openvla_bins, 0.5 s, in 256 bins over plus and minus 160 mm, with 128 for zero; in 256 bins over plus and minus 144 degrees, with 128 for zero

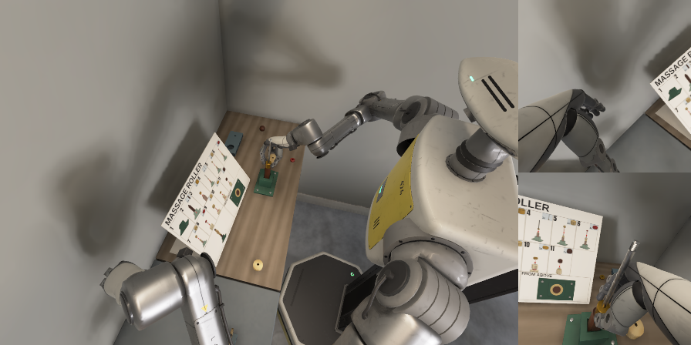R 38 -43 1078, -24 77 59, -78 -52 35, 22, tips 15 29 134, 27 65 135, 8 69 136, -11 47 60. L -267 265 592, -4 60 80, 91 34 -22, 104, tips 9 10 133, 25 -112 135, 7 -113 135, -11 -113 131. Base. Camera 982, 4 -60 -80

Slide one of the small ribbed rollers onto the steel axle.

128 128 128 128 128 128 127 126 119 128 127 143 128 127 139 127 128 126 136 128 128 128 128 128 128 255 128 128 128 128 128 128 128 128 128 128 128 128 128 128 128
